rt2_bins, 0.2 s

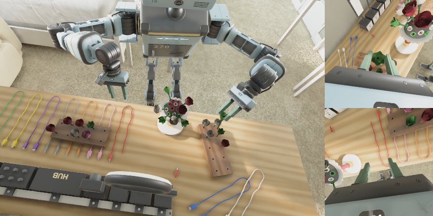R 502 -269 219, 28 8 -96, -22 -96 -15, 51. L 626 191 258, 40 -58 -71, -92 -23 -33, 37. Base. Camera 961 -135 880, -51 8 -86, 5 100 7

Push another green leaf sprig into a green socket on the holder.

0 149 92 121 128 143 96 136 94 114 132 129 94 85 184 128 128 128
